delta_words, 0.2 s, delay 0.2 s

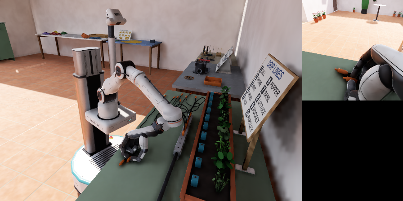R -82 621 647, -27 86 -44, -90 -5 44, 0, tips 26 52 155, 26 81 157, 9 62 106, -14 57 94, -30 55 85. Base. Camera 1420, 1 43 90, 100 -3 0

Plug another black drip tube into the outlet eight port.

R left 1 down 3 tipaway 0t500508496i502490495m500499495r500500496l501500496 B500500500
